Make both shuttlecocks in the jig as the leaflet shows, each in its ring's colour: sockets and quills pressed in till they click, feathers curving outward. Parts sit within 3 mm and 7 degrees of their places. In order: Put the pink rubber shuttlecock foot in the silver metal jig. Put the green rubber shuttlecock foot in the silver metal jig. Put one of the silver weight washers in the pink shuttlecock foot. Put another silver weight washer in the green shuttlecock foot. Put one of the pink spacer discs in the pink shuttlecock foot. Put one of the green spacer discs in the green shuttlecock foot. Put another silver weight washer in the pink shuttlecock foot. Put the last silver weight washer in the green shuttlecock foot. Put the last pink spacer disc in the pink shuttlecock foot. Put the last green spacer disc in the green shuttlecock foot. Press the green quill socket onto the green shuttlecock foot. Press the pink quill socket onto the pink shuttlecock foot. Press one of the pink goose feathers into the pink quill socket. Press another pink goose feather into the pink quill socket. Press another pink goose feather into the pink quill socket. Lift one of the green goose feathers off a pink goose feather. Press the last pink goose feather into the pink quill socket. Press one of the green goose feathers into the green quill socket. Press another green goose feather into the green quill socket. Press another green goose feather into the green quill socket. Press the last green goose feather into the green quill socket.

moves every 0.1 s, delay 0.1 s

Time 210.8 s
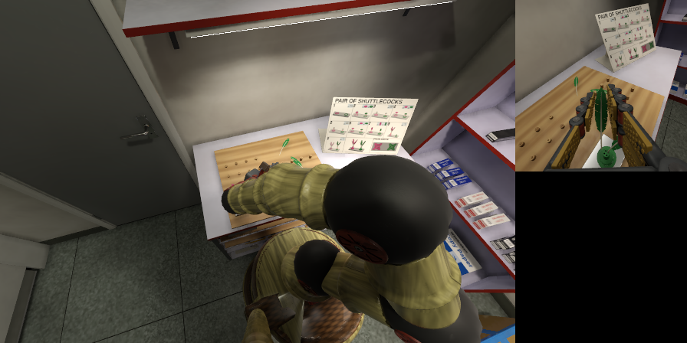C559 R520664354549542576584499446021e534549266

R498510496503488495500
R499517498502494498500
R501519499
R502515499
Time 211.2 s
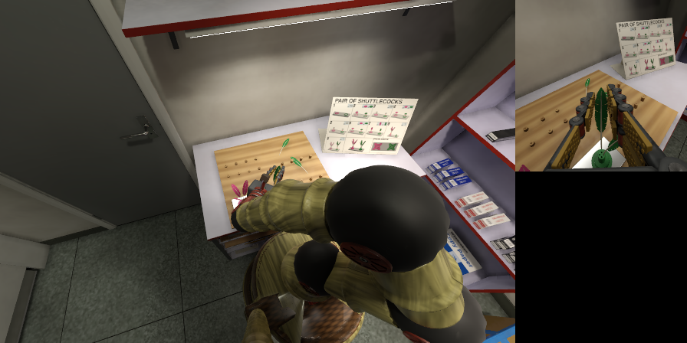C559 R519670352542537583590497456021e531553267

R502508499499500500500
hold
R502500499
hold
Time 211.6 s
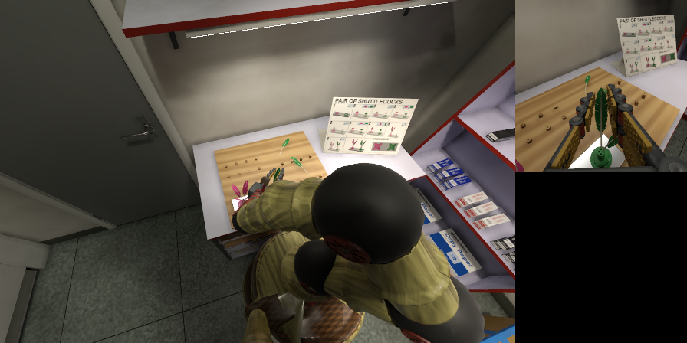C559 R520672352542538582590496456021e530554268

R501499499
hold
R501500499
R501501499
R500502498
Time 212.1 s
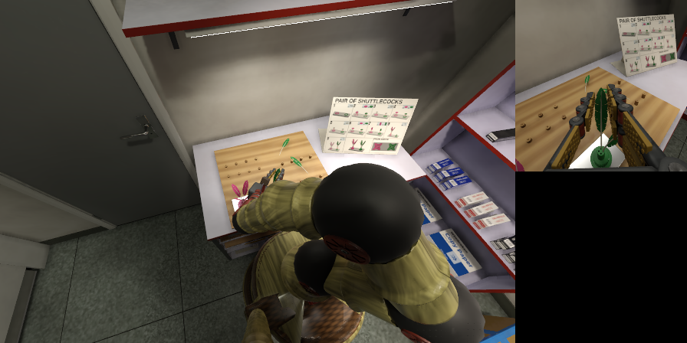C559 R519673352542538582590496456021e529554268

R500502498
R501503499
R502503499
R502503499
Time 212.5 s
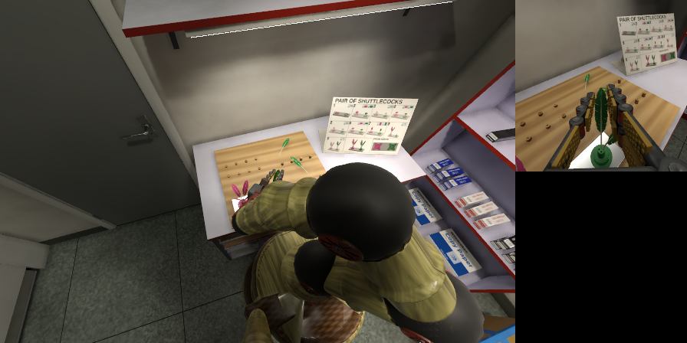C559 R519674352542538582590496456021e528555269

R501502499
Re512512491
R501501500
R501502499
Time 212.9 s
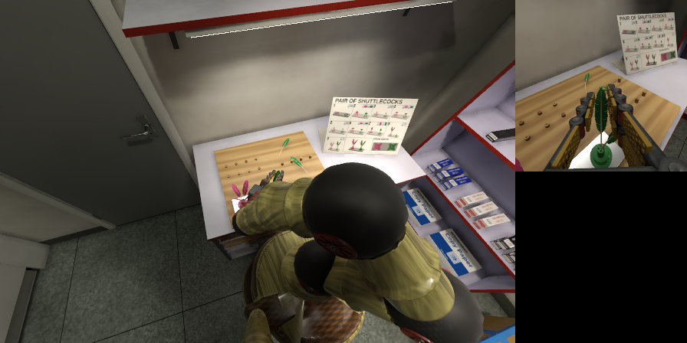C559 R519675352543537582590496456021e529556268

R501503499
R501499500
R501497500
hold
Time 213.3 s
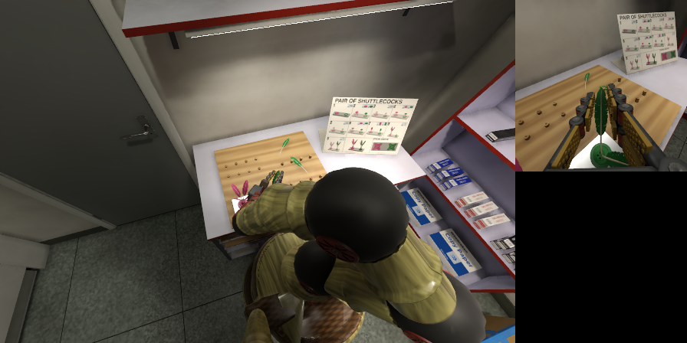C559 R519676352542538582590496456021e529556268

hold
R502499499
hold
R501498499
R501495499
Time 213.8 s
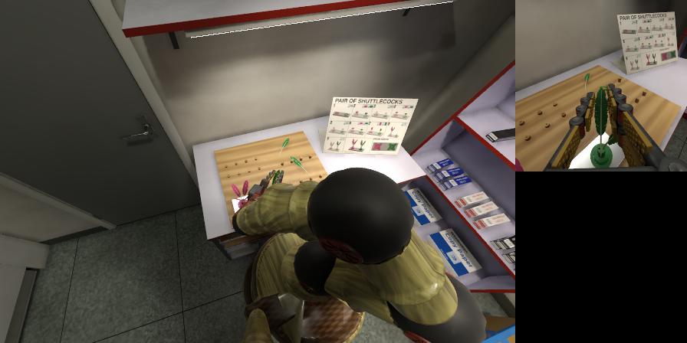C559 R519675352542538582590496456021e529556268

R502492500
R503491501
R502492501
R502495500501500500500
